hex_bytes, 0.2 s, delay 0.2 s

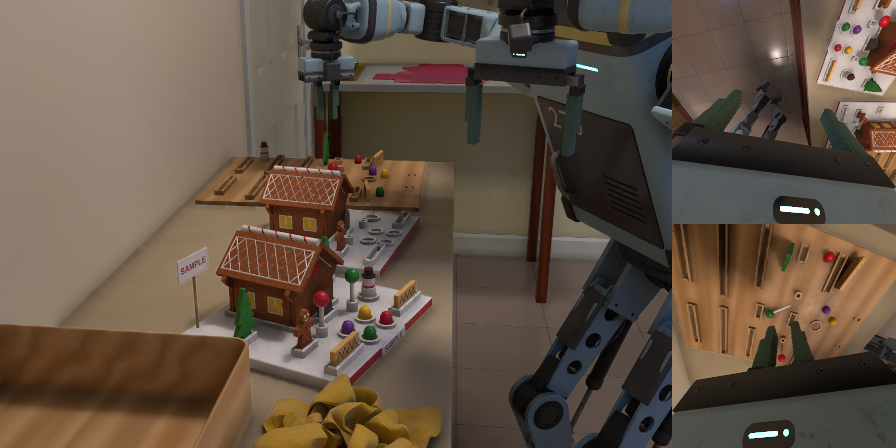R -24 354 1683, 0 100 -1, 93 0 36, 20. L 224 236 956, 0 100 0, -85 0 52, 110. Base. Camera 501, 0 34 94, 100 1 0

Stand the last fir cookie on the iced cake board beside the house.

98A7F18438037F5ABED19800800800800800800000800800800
